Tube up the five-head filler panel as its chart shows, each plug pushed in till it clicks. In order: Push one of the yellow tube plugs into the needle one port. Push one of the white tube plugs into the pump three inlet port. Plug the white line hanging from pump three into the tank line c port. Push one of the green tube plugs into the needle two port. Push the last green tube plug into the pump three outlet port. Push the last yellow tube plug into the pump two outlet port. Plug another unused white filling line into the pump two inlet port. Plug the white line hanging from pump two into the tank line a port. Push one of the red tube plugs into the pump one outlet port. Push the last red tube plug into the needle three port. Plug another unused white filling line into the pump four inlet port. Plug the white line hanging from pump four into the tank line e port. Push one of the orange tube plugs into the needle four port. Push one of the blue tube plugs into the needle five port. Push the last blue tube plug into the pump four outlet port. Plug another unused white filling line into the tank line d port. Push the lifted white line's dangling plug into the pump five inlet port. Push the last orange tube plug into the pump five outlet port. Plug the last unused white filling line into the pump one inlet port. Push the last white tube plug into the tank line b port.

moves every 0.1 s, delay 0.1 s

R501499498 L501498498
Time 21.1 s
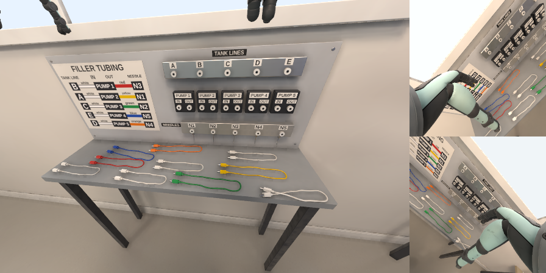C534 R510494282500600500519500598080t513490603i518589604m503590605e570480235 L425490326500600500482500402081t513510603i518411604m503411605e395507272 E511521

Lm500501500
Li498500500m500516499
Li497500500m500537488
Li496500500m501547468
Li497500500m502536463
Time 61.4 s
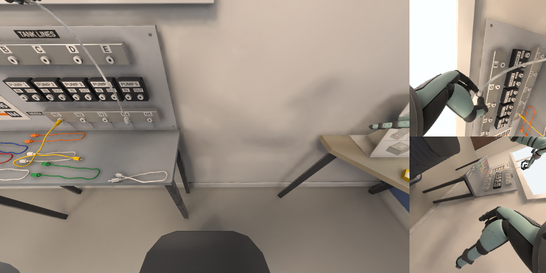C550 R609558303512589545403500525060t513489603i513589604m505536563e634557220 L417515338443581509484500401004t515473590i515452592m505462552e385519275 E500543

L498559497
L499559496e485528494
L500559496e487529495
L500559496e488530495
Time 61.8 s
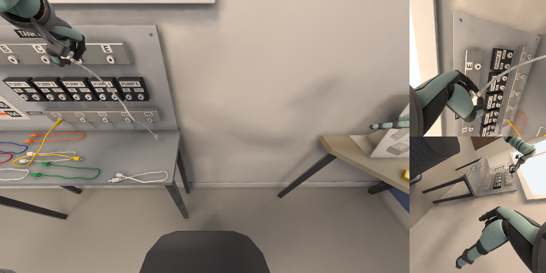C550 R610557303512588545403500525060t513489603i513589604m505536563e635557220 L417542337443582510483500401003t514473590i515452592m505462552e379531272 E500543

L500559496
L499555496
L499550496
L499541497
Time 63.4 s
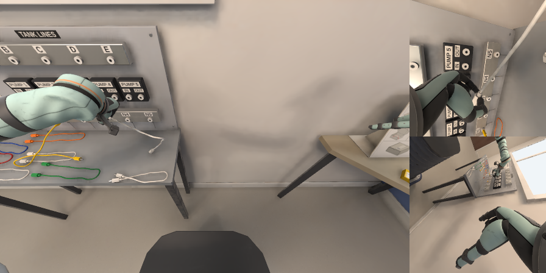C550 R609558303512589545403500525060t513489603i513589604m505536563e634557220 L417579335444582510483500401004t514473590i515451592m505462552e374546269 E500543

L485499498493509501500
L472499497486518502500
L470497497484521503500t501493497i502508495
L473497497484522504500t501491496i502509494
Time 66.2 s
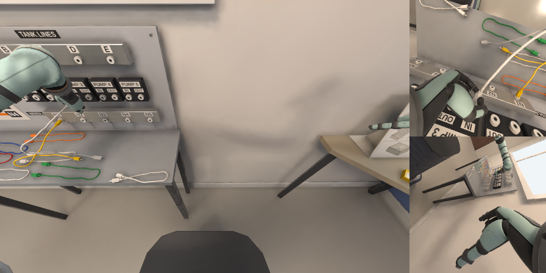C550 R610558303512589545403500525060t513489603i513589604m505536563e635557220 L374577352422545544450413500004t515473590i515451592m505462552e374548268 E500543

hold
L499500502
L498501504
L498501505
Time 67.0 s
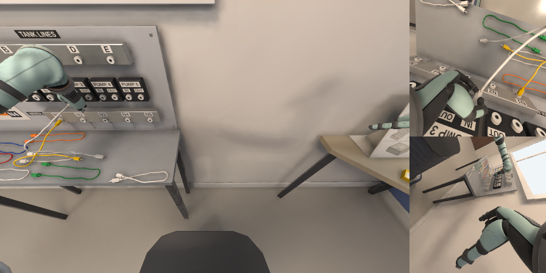C550 R610558303512589545403500525060t513489603i513589604m505536563e635557220 L374578355422545544450413500004t515473590i515451592m505462552e375549271 E500543

L502497504
Li502507496
Lt500492497i502509496
L500499501t500491496i502510495
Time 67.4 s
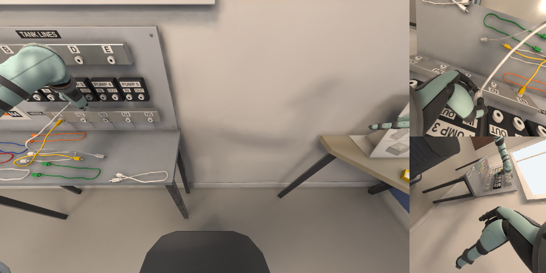C550 R610558303512588545403500525060t513489603i513589604m505536563e635557221 L374577356422545544450413500004t515473590i516451592m505462552e376549272 E500543

L500499501t500489496i501511494
Lt500488495i501512493
Lt500487494i500512492
hold
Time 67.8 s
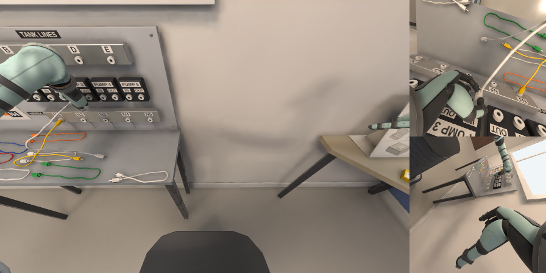C550 R610558303512588545403500525060t513489603i513589604m505536563e635557221 L374577357422545544450413499004t514473590i516452592m505462552e376549273 E500543

Li502513492
hold
hold
L500499502t502484492i502514490
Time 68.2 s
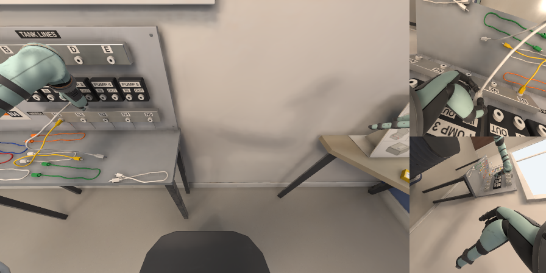C550 R610558303512588545403500525060t513489603i513589604m505536563e635557221 L374577357422545544450413499004t514473590i516452592m505462552e376549272 E500543

L500499504t502481490i503517488
L501499504t502481489i503518487
L501500505
L501499505
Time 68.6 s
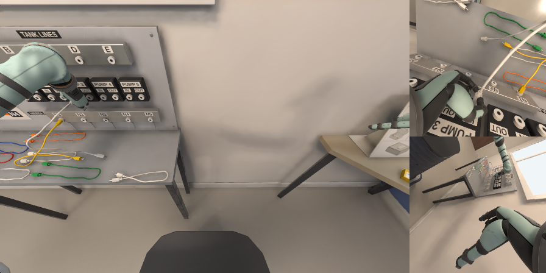C549 R610558303512588545403500525060t513489603i513589604m505536563e635557221 L374577358422544544450413499003t514473590i516452592m505462552e377550274 E500543

L501499505
L500500506
hold
L501500506
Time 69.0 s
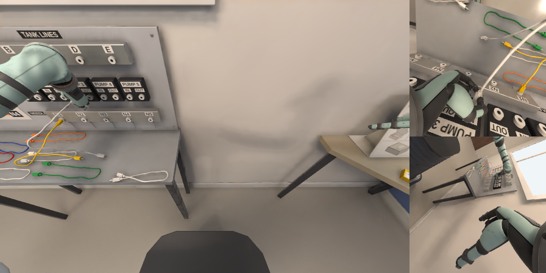C549 R610557303512588545403500525060t513489603i513589604m505536563e635557222 L374577359422544545450413499003t515472590i516452592m505462552e377550275 E500543

hold
L502499503
L501499504
hold
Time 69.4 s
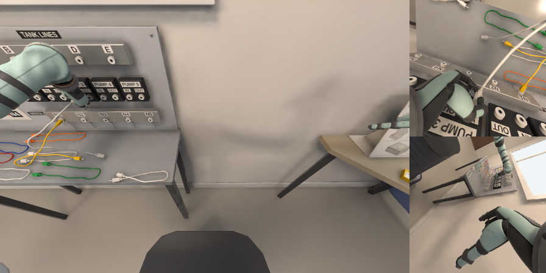C549 R610558303512588545403500525060t513489603i513589604m505536563e635557221 L374577359422544544450413499003t515473590i516452592m505462552e378550275 E500543

hold
hold
L501499501t500485493i503515490
L501499498t499488494i502513492
L501499498t499489495i502512493
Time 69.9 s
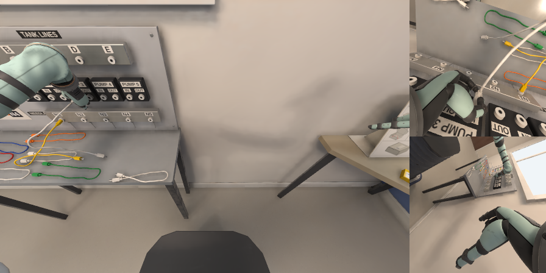C550 R610558303512588545403500525060t513489603i513589604m505536563e635557221 L374578358422544544450413499003t514473590i515452592m505462552e377550274 E500543

Lt500492497i502508496
Lt500497499i500503499
L500498500t500500499i499500500
Lt500501500i499499500
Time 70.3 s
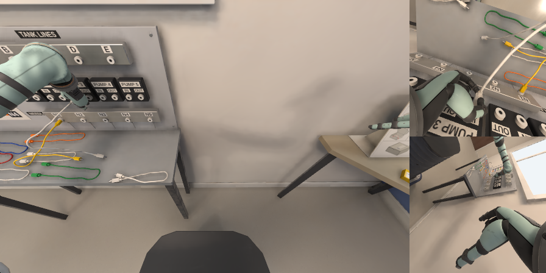C550 R610558303512588545403500525060t513489603i513589604m505536563e635557221 L374577358422545544450413499005t515474590i515451592m505462552e377550274 E500543

L500499500t500502500i500498500
Lt500502500i500498500
Lt499506499i499493499m500501502
Lt499506500m500501505
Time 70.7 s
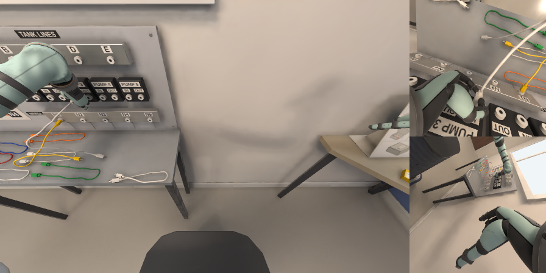C550 R610558303512589545403500525060t513489603i513589604m505536563e635557220 L374577358422545544450413500009t514477590i515448592m505462553e377550273 E500543

Lt499503500m500502506
L500498497t500499501m500501506
L505496490m500500505
L511492481i500503500m500500504
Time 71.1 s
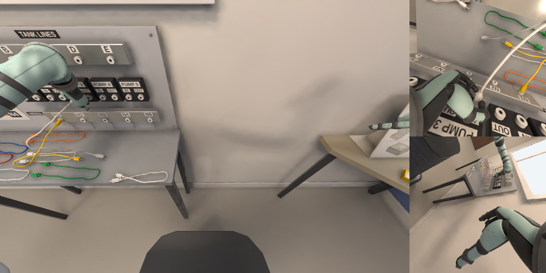C550 R610558303512589545403500525060t513489603i513589604m505536563e635557220 L376577357422545545450413500013t514479591i514443591m505464560e376549272 E500543

L514490469499502499500t501495500i501505500
L515489458498505497500m500500501
L510491449496511494500i501505500
L504495443493517491500i500505500
